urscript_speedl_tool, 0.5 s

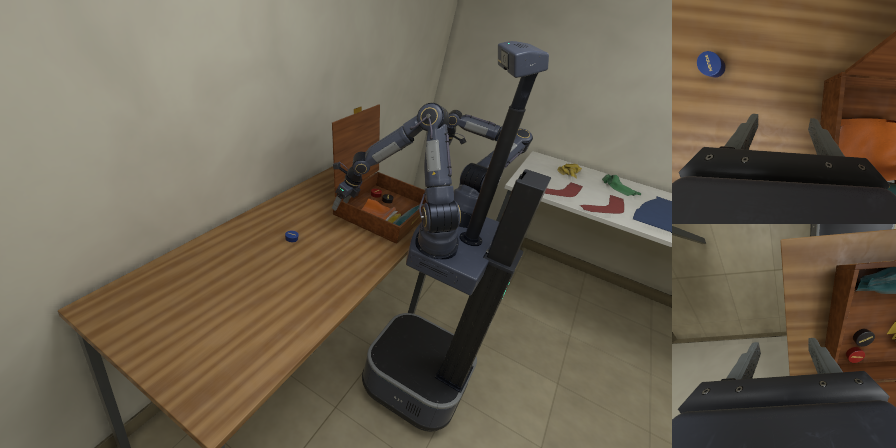R 603 804 1908, -12 99 8, -56 0 -83, 69. L 112 861 1467, -25 95 19, 58 0 81, 72. Base. Camera 1006, 6 55 83, 99 -11 0

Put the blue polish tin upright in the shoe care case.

speedl(in_tool([0.000, 0.000, 0.000, 0.00, 0.00, 0.00]), a=5) # right
rq_move(94) # right
speedl(in_tool([0.057, -0.159, 0.039, 0.06, -0.05, -0.18]), a=5) # left
rq_move(80) # left
set_base([0.000, 0.000, 0.000])
